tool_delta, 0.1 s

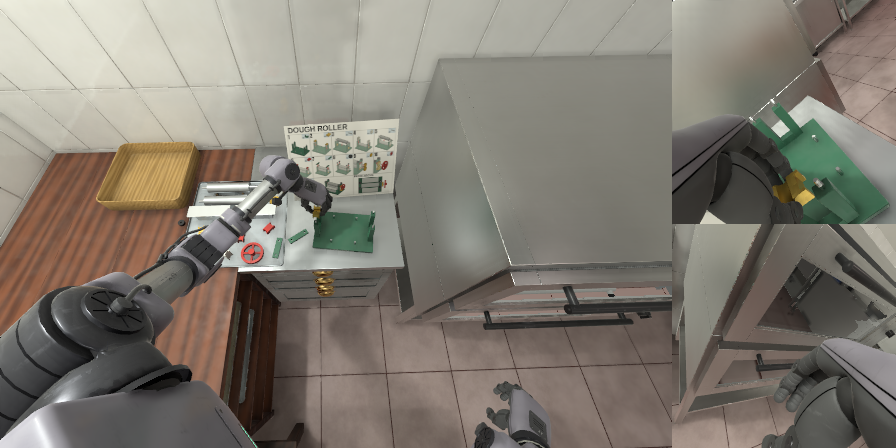R 369 723 -93, 0 100 0, 68 0 73, 31, tips 15 24 124, 23 70 125, 5 70 125, -13 70 122, -33 71 110. L -68 787 451, 1 100 -1, -99 2 11, 18, tips 16 -32 124, 22 -64 125, 5 -64 125, -13 -76 121, -34 -77 110. Base. Head 43 63. Camera 939, 0 89 45, 100 0 0

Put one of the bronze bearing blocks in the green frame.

R500500500500500500501t500500501i500500500r500500500l500500500 L500501513500500500485t503475490i499516494m500511495r500500500l500500500 B500500500
